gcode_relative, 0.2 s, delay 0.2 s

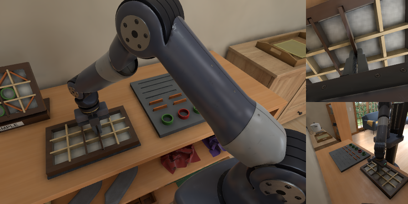R 499 321 39, 0 0 -100, 0 -100 0, 6. Base. Camera 6 302 605, 67 -30 -68, -41 -91 0

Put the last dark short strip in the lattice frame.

G91 G1 X0.1 Y-0.3 Z-4.0 A0.0 B0.0 C0.0 S0.0
